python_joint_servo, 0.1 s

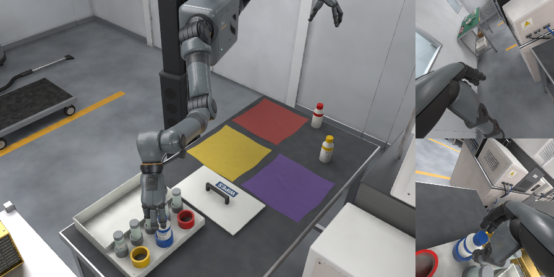R joints 28 41 80 68 -10 -76 -15, 266 -847 147, 3 -1 -100, 42 -91 2, 46, tips 17 16 124, 26 78 125, 6 78 125, -13 40 66. L joints 57 114 -38 141 89 -63 57, 478 267 360, -1 -1 -100, -100 0 1, 96, tips 17 13 122, 29 -106 123, 6 -107 125, -18 -107 121. Torso joints 688. Base. Camera 700 -1469 1039, -32 71 -63, 91 41 0
right.servo_j([0.492, 0.711, 1.402, 1.191, -0.170, -1.330, -0.270])
right.gripper.move(0.046)
right.move_thumb(0.017, 0.016, 0.124)
right.move_index(0.026, 0.078, 0.125)
right.move_middle(0.006, 0.078, 0.125)
right.move_ring(-0.013, 0.040, 0.066)
left.servo_j([1.000, 1.983, -0.667, 2.467, 1.556, -1.103, 0.987])
left.gripper.move(0.096)
left.move_thumb(0.017, 0.013, 0.122)
left.move_index(0.029, -0.106, 0.123)
left.move_middle(0.006, -0.107, 0.125)
left.move_ring(-0.018, -0.107, 0.121)
torso.move(0.688)
base.move(0.000, 0.000, 0.000)

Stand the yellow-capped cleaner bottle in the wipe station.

right.servo_j([0.333, 0.719, 1.275, 1.226, 0.008, -1.348, -0.139])
right.move_thumb(0.016, 0.016, 0.124)
right.move_index(0.026, 0.079, 0.125)
left.servo_j([1.001, 1.983, -0.666, 2.466, 1.557, -1.104, 0.987])
